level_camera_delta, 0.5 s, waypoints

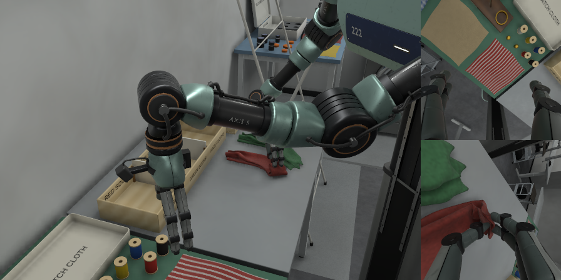R 216 755 1162, 19 65 -73, 16 -76 -63, 0, tips 0 -10 146, 12 6 148, -12 7 148. L -78 488 573, 0 100 0, -34 0 94, 126, tips 0 75 145, 12 -74 147, -12 -74 147. Base. Camera 800, -1 50 87, 100 1 0

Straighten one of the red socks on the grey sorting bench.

R496510509489500497500t500511495i500490495m500490496 L500500500 B500500500
